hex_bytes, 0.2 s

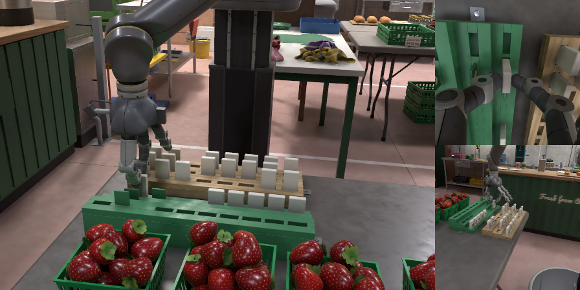R -161 412 828, 0 100 5, 17 -5 98, 10, tips 0 -19 176, 30 121 160, 0 14 178, -30 122 160. Base. Camera 500, 1 38 92, 100 -2 0

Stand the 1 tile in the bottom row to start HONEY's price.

7F67FD836800800800F50800800800800800800800800800800800800800800800
